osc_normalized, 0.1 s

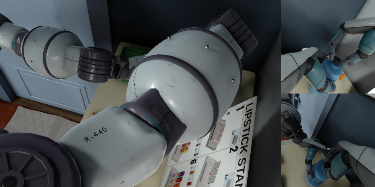R 750 -5 168, 1 0 -100, -5 100 0, 20, tips 22 38 153, 34 78 155, 9 78 154. L 745 -2 93, 68 -50 -53, -60 -80 -1, 73, tips 22 -12 153, 34 -105 155, 9 -105 154. Base. Camera 565 -497 785, 8 57 -82, 99 -13 0

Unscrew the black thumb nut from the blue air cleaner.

[0.000, 0.000, 0.000, -0.004, -0.001, 0.296, 0.91, 0.000, 0.000, 0.000, 0.000, 0.000, 0.000, 0.000, 0.000, 0.000, 0.000, 0.000, 0.000, 0.000, 0.000, 0.000, 0.02, 0.000, 0.000, 0.000, 0.000, 0.000, 0.000, 0.000, 0.000, 0.000, 0.000, 0.000, 0.000]
